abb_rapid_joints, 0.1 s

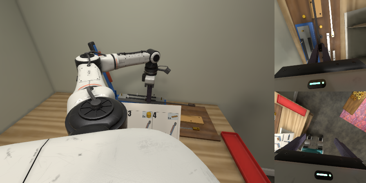R joints 126 15 -85 68 -60 115 -118, 435 -72 460, 0 0 -100, 0 -100 0, 128. L joints 88 105 -89 86 90 -89 140, 264 665 137, -1 1 -100, -35 -93 0, 16. Torso joints 395. Base. Head 80 32. Camera 86 88 566, 15 83 -53, 98 -18 0
T_ROB_R: MoveAbsJ [126.5,14.6,-84.5,68.2,-60.2,115.1,-117.9], vmax, fine, tool0;
T_ROB_R: g_MoveTo 128.0;
T_ROB_L: MoveAbsJ [87.8,104.9,-89.3,85.7,90.0,-89.1,140.1], vmax, fine, tool0;
T_ROB_L: g_MoveTo 15.5;
Set_torso [395.4];
Set_base [0.0,0.0,0.0];
Set_head [79.6,32.1];

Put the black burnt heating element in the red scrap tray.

T_ROB_R: MoveAbsJ [126.5,14.6,-84.5,68.2,-60.2,115.0,-117.9], vmax, fine, tool0;
T_ROB_L: MoveAbsJ [86.8,99.4,-88.9,89.0,90.5,-88.1,148.6], vmax, fine, tool0;
T_ROB_L: g_MoveTo 0.0;
Set_base [-0.1,-0.1,0.0];
